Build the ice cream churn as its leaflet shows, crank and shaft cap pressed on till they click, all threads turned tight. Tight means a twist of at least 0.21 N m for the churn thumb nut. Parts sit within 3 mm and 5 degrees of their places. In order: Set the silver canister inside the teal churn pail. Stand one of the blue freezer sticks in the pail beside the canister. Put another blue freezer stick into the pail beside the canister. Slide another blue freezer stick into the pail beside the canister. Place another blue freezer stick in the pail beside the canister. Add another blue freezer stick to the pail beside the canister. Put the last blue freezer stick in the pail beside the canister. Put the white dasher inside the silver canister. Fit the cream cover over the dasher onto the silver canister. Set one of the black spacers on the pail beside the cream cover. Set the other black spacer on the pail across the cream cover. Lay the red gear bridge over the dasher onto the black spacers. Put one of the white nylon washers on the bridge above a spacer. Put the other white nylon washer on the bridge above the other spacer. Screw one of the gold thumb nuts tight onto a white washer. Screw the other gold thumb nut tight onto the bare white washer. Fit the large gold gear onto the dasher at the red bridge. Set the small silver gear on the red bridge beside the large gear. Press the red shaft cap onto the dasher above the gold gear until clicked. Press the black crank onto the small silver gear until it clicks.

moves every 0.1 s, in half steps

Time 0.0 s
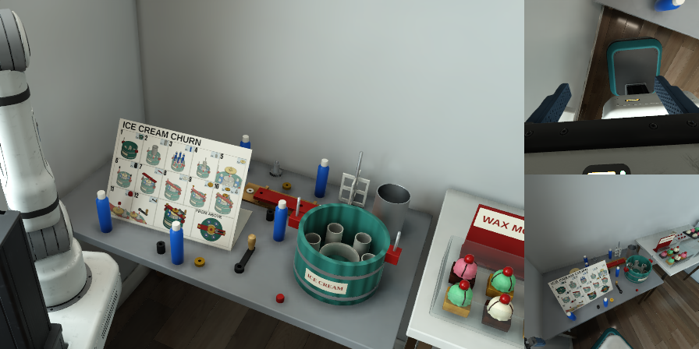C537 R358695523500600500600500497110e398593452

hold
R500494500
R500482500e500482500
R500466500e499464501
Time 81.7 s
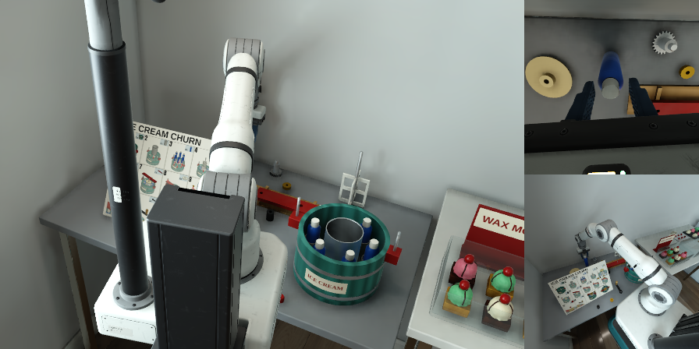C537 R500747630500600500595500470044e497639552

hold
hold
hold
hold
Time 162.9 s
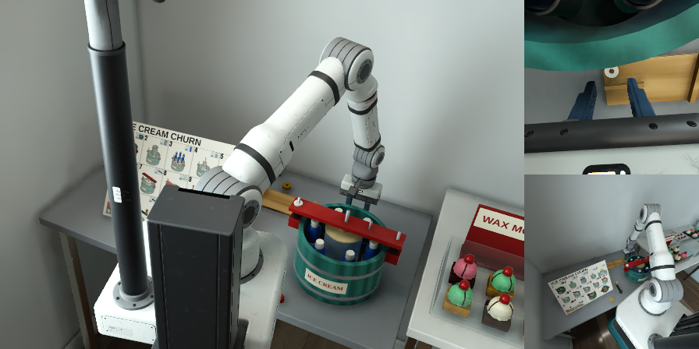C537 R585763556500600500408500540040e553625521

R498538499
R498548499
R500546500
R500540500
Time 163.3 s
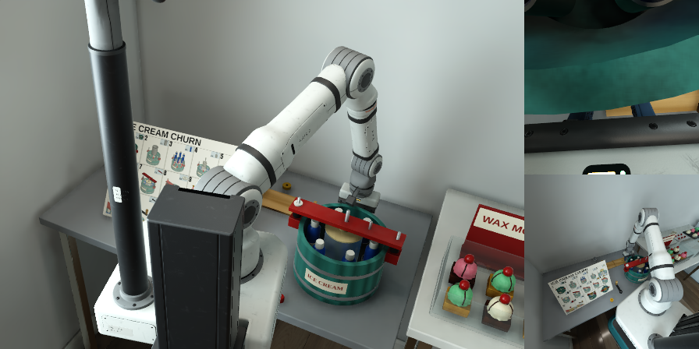C537 R585772556500600500408500540040e555632524

R500532500
R500518500
hold
hold
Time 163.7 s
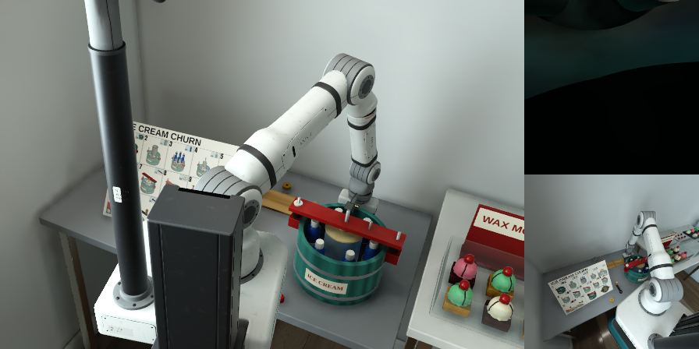C537 R585777556500600500408500540040e556636525

R500498500500500500477
R500500500
hold
hold
hold
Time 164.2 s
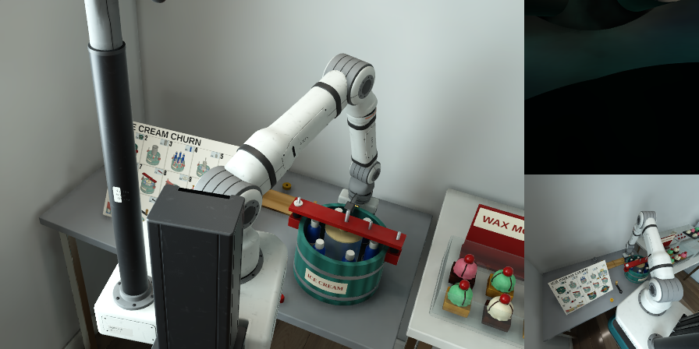C537 R585777556500600500408500540024e556636525

hold
hold
hold
R500472500
R500444500
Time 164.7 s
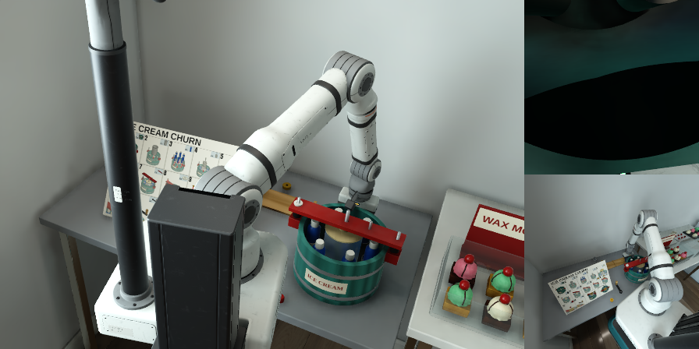C537 R585773556500600500408500540023e556634524

R500418500
R500404500
R501396498
R501394496
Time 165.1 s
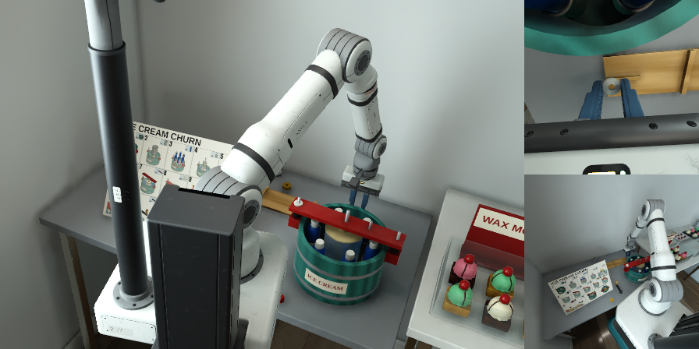C537 R585753556501600501408500540023e551619519

R503396485
R506400475499498502500
R511410461499492502500
R514420448499486502500
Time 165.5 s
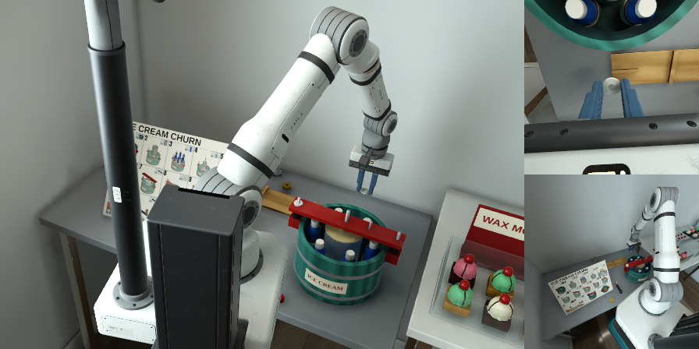C537 R587732549500600500407500536023e545604509

R516432437500476500500
R518444429500468500500
R521456418498464499500
R522464409498464499500
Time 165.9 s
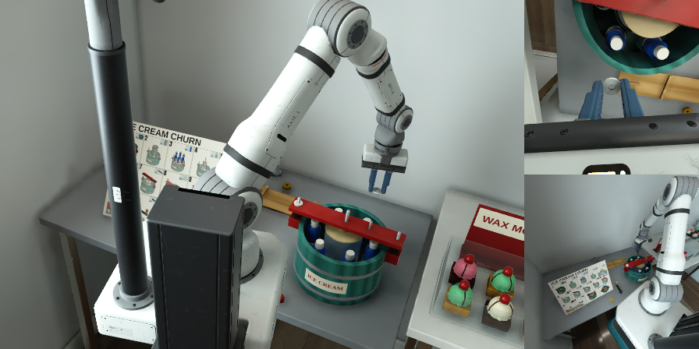C537 R591721533501600500401501513023e542594496

R524470403499466502500
R525474402499466502500
R525474402500466500500
R524476403498466499500
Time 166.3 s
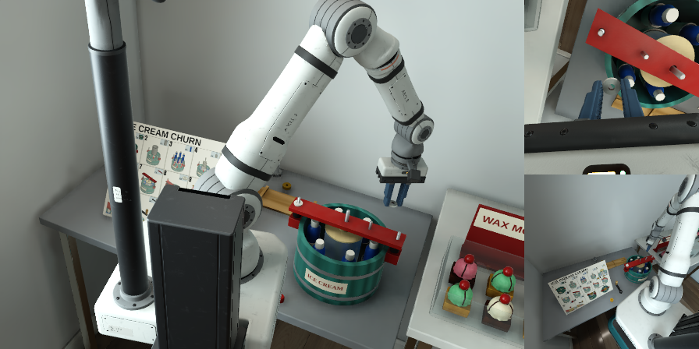C537 R596715512500600501401500488023e541589484

R521488411498466499500
R519506424500470500500
R513520452500482500500
R505528479
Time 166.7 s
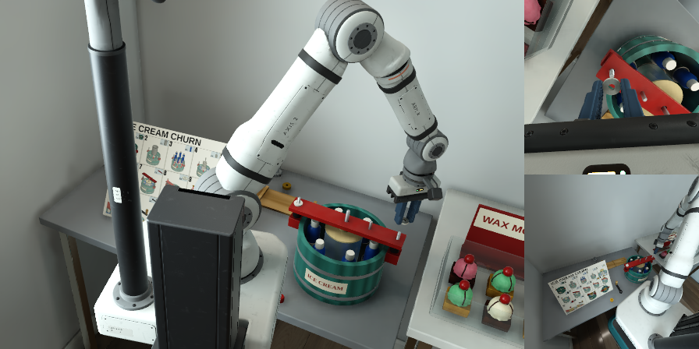C537 R600717498500600501404500471023e543588476

R501524496
R501516498
R500508497
R501504498
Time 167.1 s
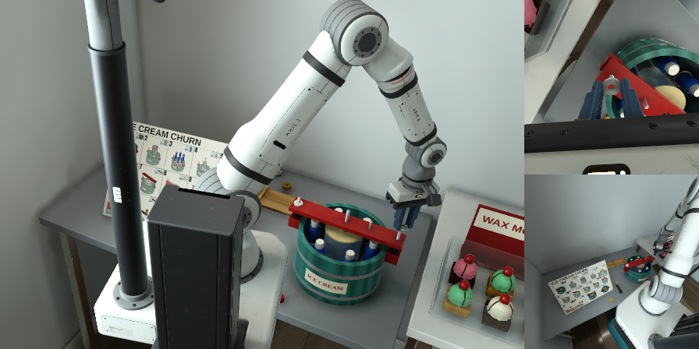C537 R600720498500600500404500471023e545589477

hold
hold
hold
R496512505
R496526509
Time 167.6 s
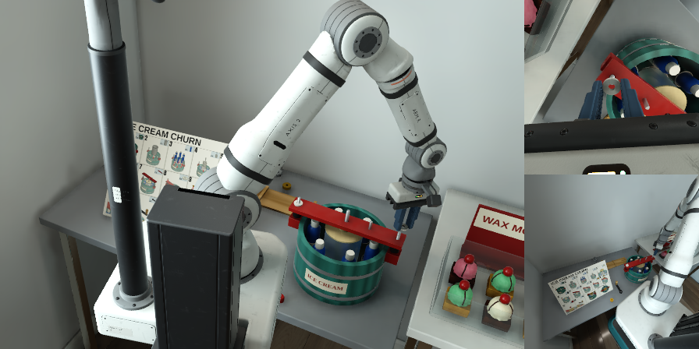C537 R600721498500600500404500471023e546590477

R497526510
R499520504
R499514502
R498514499
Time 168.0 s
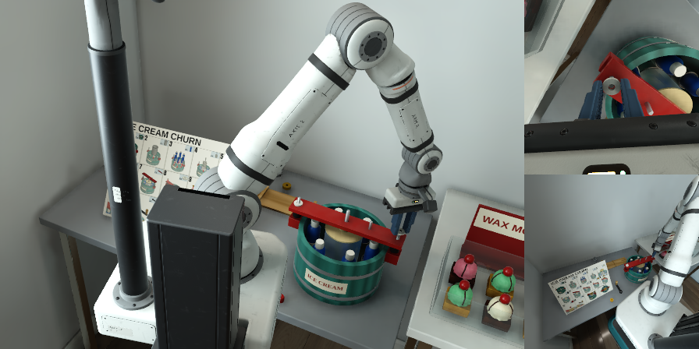C537 R599726499500600500404500471023e549592479

R500510500
hold
hold
hold
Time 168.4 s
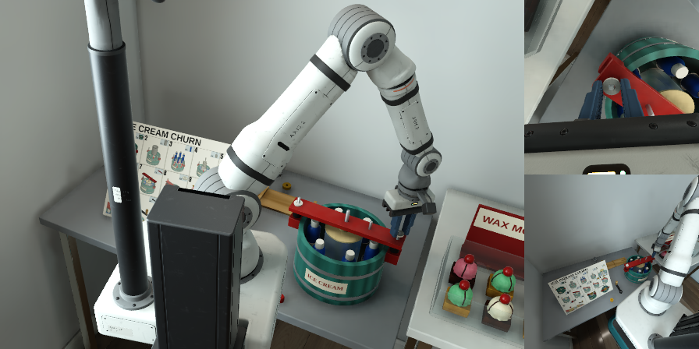C537 R599727499500600500404500471023e549593479

R500508500
R500518500
R500520500
R500516500500500500513
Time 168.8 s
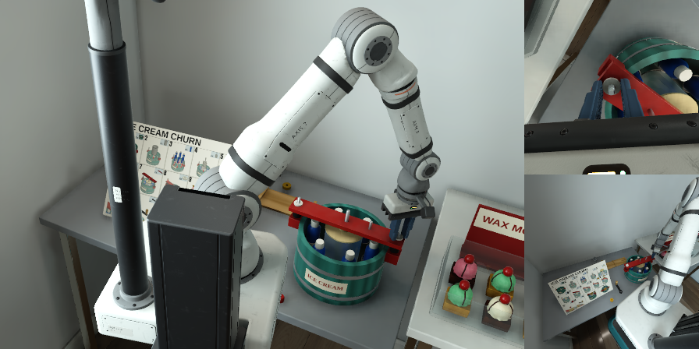C537 R600730500500600500404500471023e551594480

hold
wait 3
R500500500
hold
hold
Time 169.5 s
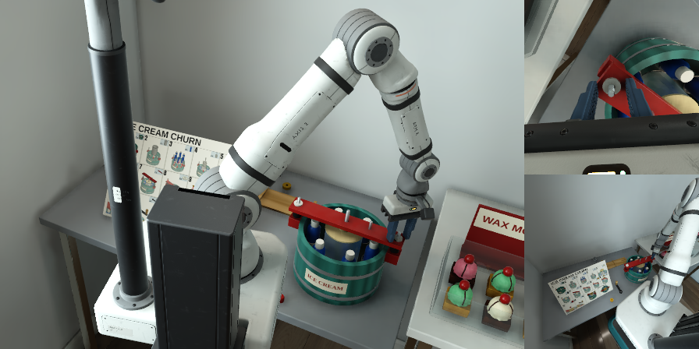C537 R600731500500600500404500471036e552595480

R500474500
R499444502
R492420511
R485416524499498502514
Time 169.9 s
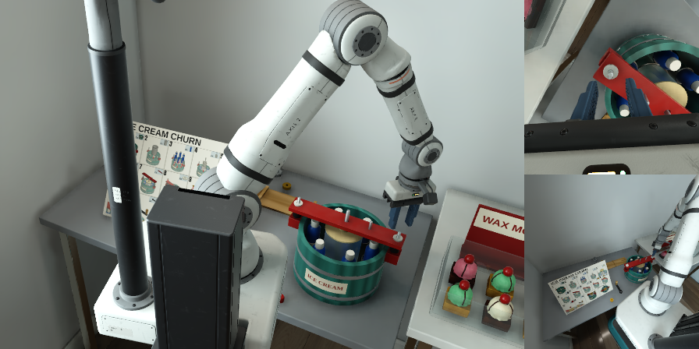C537 R598718501500600500404500471036e545590478

R477440541499486502500
R468474556500472500500
R459508572500466500500
R455526581500466500500
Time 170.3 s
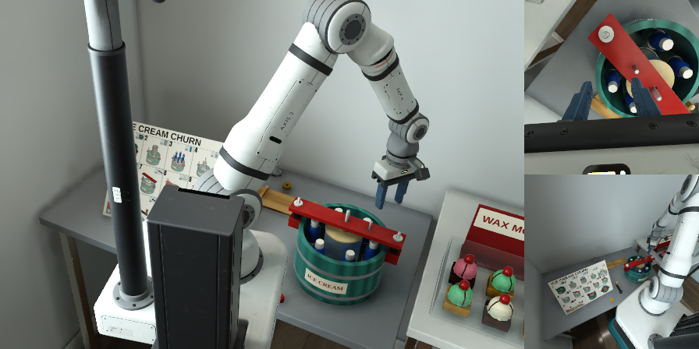C537 R591714514500600500412500452050e538586482

R453536584500466500500
R451538583500466500500
R450538585502466501500
R450538585502466501500
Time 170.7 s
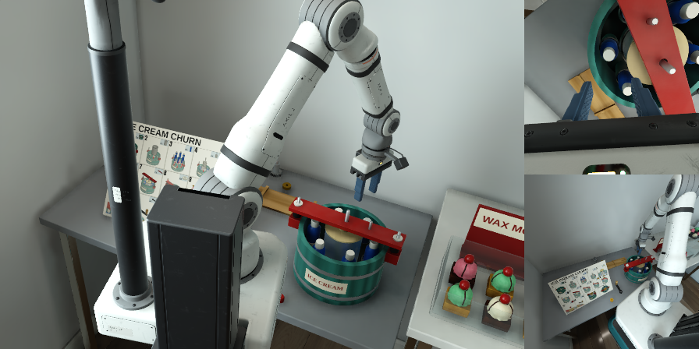C537 R580723532500600500427500432050e537590493

R453538584502466501500
R450538585500466500500
R450538585500466500500
R450540585502466501500
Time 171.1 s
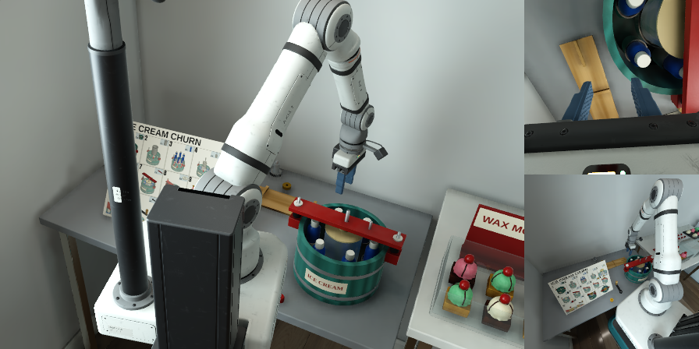C537 R569731551500600499447500415050e535597507

R453538584502466501500
R453538584502466501500
R450538585502466501500
R450538585500466500500
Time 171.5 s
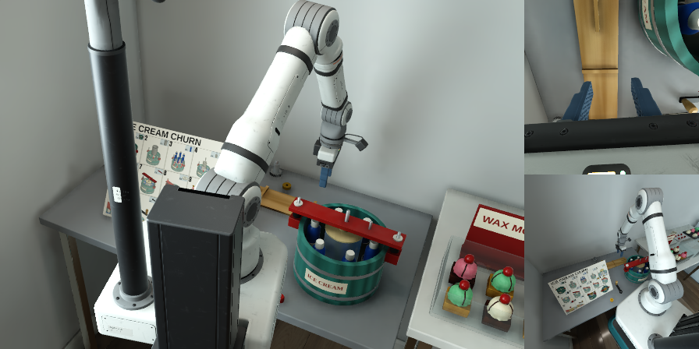C537 R559739569500600500470499405050e532605520

R451538583500466500500
R451538583502466501500
R451538583502466501500
R451538586503466500500
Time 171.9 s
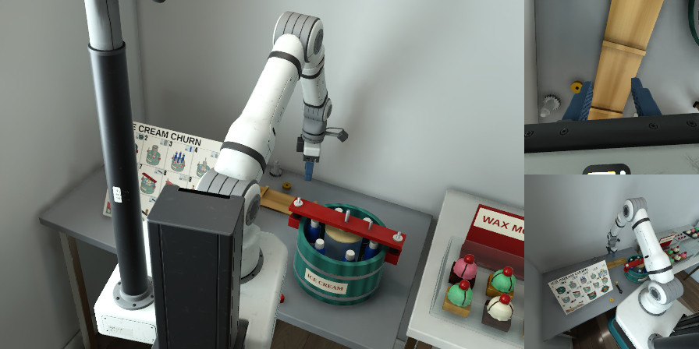C537 R548748587500600499495499400050e526616532

R451538586503466500500
R452540582500466500500
R456548572500470500500
R466556559502474501500
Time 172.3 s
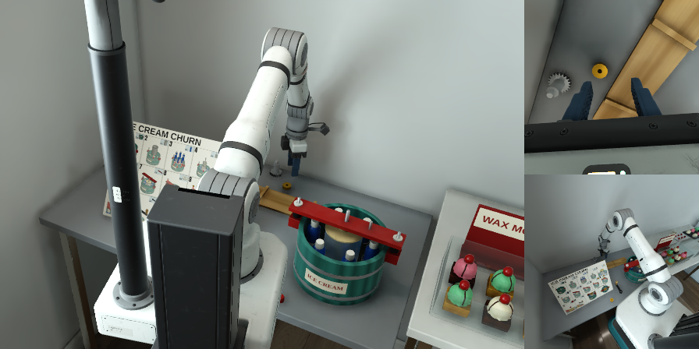C537 R538757604500600499519499402050e520629543

R480554537502484501500
R491546516
R496528505
hold
